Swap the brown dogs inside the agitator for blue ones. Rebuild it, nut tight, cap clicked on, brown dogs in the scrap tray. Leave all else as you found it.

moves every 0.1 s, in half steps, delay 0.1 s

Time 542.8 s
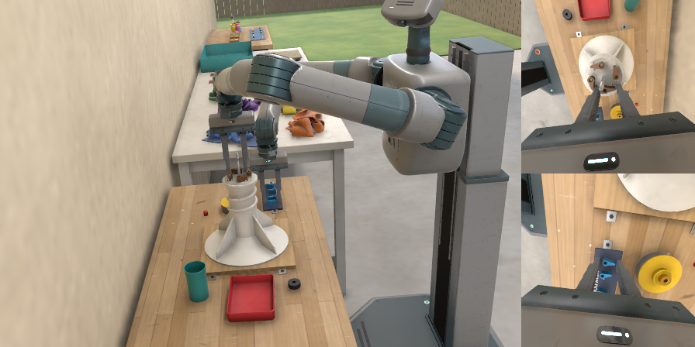C524 R493712662501600500400501498039e515618739 L470655605500600500400500495039e502569528

R504502499
hold
hold
hold
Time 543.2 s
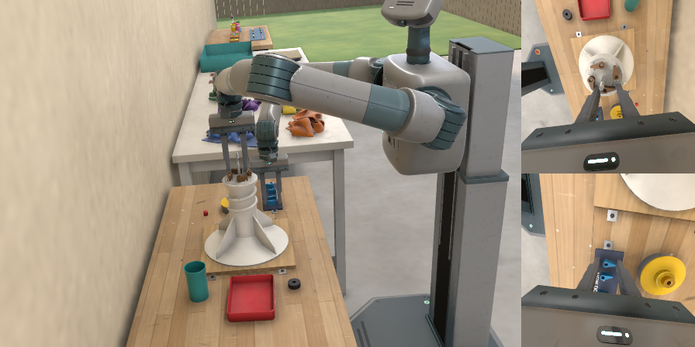C524 R493713662501600500400501498039e516618739 L470655605500600500400500495039e502569528

R502498498500500502490 L502498498500500500490
hold
R506500499500500500497
hold
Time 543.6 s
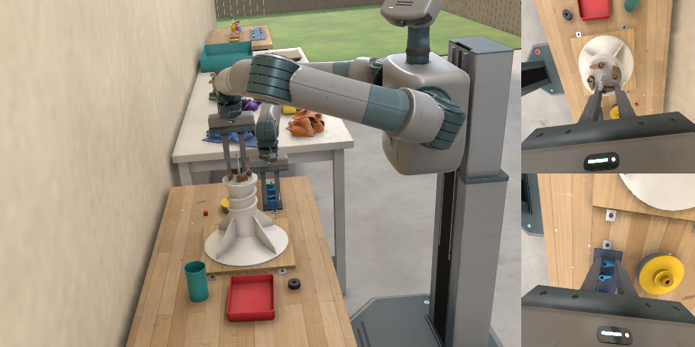C524 R493713662499600500400499498031e516618739 L470655605500600500400500495031e502569528

L504488499
L504470499
R506488499 L504444499
R506470499 L504416499
R507442497e496464497 L504396499
